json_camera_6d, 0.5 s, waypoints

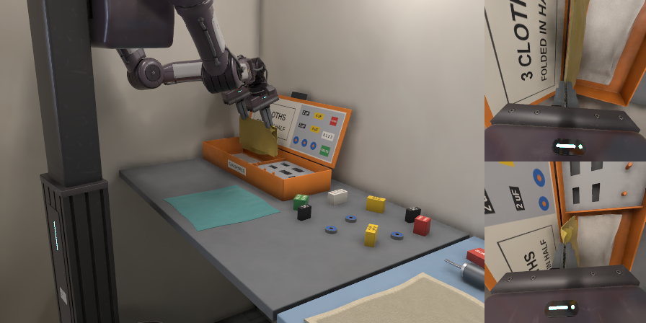R 95 -133 1540, 29 85 43, -81 46 -36, 2. L 9 -176 1680, 29 85 43, -81 46 -37, 2. Base. Camera 1278, 1 -96 -29
{"right": {"position": [0.095, -0.133, 1.540], "rotation": [0.509, 0.244, -0.825, -0.810, 0.460, -0.364], "gripper": 0.002}, "left": {"position": [0.009, -0.176, 1.680], "rotation": [0.514, 0.241, -0.823, -0.806, 0.464, -0.367], "gripper": 0.002}, "base": [0.000, 0.000, 0.000]}

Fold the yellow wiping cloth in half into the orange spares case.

{"right": {"position": [0.099, -0.110, 1.548], "rotation": [0.517, 0.242, -0.821, -0.806, 0.461, -0.372], "gripper": 0.003}, "left": {"position": [0.011, -0.155, 1.688], "rotation": [0.515, 0.243, -0.822, -0.806, 0.466, -0.366], "gripper": 0.003}, "base": [0.000, 0.000, 0.000]}
